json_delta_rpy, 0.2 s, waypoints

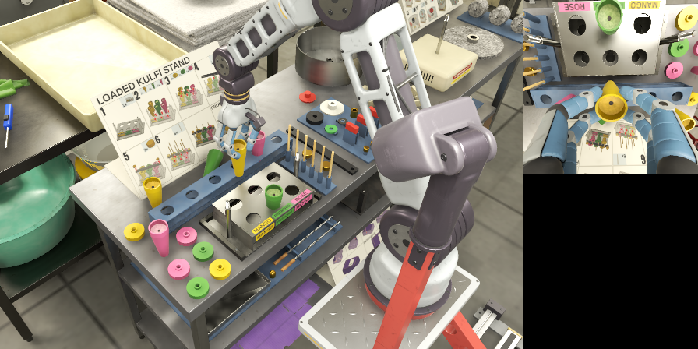R 740 -2 177, 1 0 -100, 0 100 0, 23, tips 19 -19 146, 18 21 147, -18 22 146, -18 -20 146. Camera 36 609 992, 51 -50 -70, -70 -72 0

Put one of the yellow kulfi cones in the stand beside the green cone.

{"arm": {"position": {"x": -50.4, "y": 28.2, "z": 8.1}, "rotation": {"roll": 0.1, "pitch": 0.4, "yaw": 0.0}, "grip": 0.07, "thumb": {"thumb_x": -0.2, "thumb_y": 11.5, "thumb_z": -4.1}, "index": {"index_x": 0.0, "index_y": -16.0, "index_z": -6.0}, "middle": {"middle_x": 0.0, "middle_y": -16.2, "middle_z": -5.3}, "ring": {"ring_x": 0.0, "ring_y": 16.9, "ring_z": -6.0}}}
